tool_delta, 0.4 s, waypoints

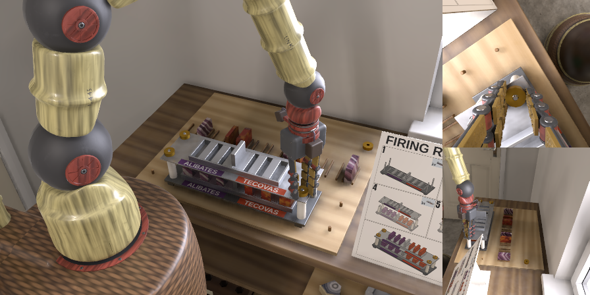R 127 828 844, 1 100 -1, -85 0 -53, 27. Base. Camera 956, -5 63 77, 100 8 0

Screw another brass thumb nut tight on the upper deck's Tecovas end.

R498500499500500531473 B500500500
